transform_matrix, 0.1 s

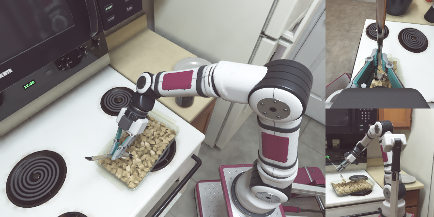R 785 -103 1113, 50 53 -68, 76 -65 5, 9. Camera 649 207 1780, -3 -58 -81, -100 5 0
matrix: 0.421 0.756 0.502 0.785 0.540 -0.653 0.531 -0.103 0.729 0.047 -0.683 1.113; gripper: 0.009

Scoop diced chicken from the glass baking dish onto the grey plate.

matrix: 0.421 0.755 0.502 0.785 0.540 -0.654 0.530 -0.103 0.729 0.047 -0.683 1.112; gripper: 0.000
